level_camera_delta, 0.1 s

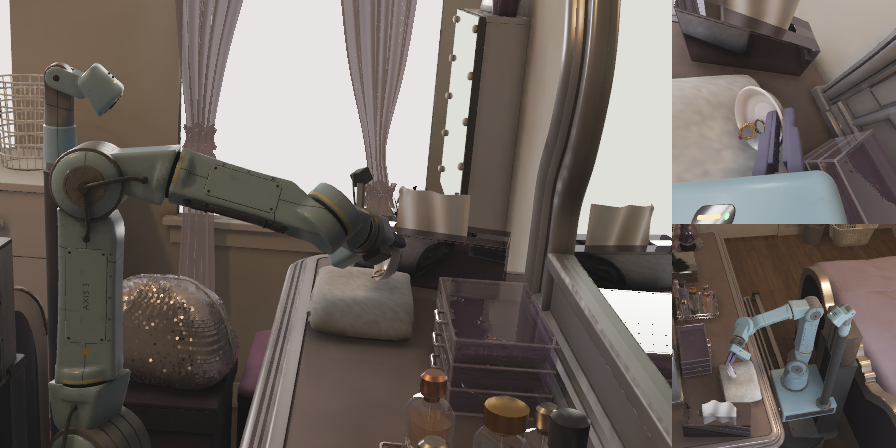R 121 404 1325, 59 37 72, 74 -59 -30, 5. Base. Camera 537, 2 27 96, 100 -6 0

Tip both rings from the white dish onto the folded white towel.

R490496513494494484495 B500500500
